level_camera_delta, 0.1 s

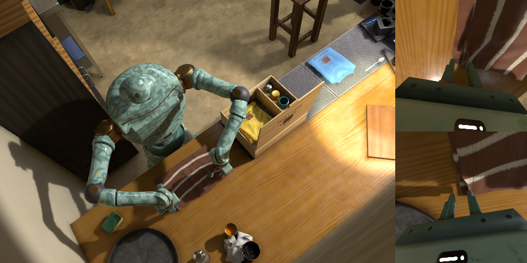R -368 1611 371, 1 100 0, 80 -1 59, 28. L -106 1611 560, 0 100 0, -60 0 80, 28. Base. Camera 1650, -13 89 44, 99 15 0

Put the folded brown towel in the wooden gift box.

R500484501500499500500 L501485501500500500500 B500500500
